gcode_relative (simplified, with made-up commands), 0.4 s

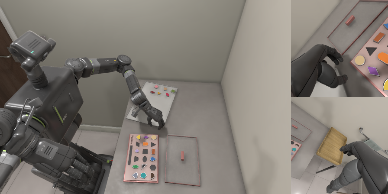R 313 -340 498, 0 0 -100, 100 0 0, 96, tips 15 -12 123, 21 106 124, 4 106 125, -13 107 122, -28 104 102. L 471 170 66, 0 0 -100, -98 20 0, 37, tips 15 -21 124, 24 -73 126, 6 -72 126, -10 -40 66, -22 -39 59. Base. Camera 590 -538 1019, -17 70 -70, 98 19 -4

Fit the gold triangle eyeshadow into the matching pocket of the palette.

T1 G91 G1 X-0.6 Y0.5 Z0.3
T2 G91 G1 X-8.7 Y95.1 Z-0.5 A-0.1 B0.1 C-9.3 S36.5
